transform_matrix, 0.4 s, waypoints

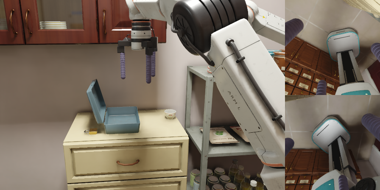R 397 -322 281, -4 -3 -100, 7 -100 3, 116. L 621 39 313, 0 0 -100, 0 -100 0, 116. Camera 94 669 475, 62 -74 -27, -77 -64 -1
right matrix: 0.997 0.070 -0.041 0.397 0.069 -0.997 -0.029 -0.322 -0.043 0.026 -0.999 0.281; gripper: 0.116
left matrix: 1.000 0.000 -0.001 0.621 0.000 -1.000 0.002 0.039 -0.001 -0.002 -1.000 0.313; gripper: 0.116

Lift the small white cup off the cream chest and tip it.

right matrix: 0.853 0.431 -0.294 0.458 0.394 -0.902 -0.178 -0.225 -0.342 0.036 -0.939 0.191
left matrix: 1.000 0.000 -0.001 0.621 0.000 -1.000 0.002 0.040 -0.001 -0.002 -1.000 0.313
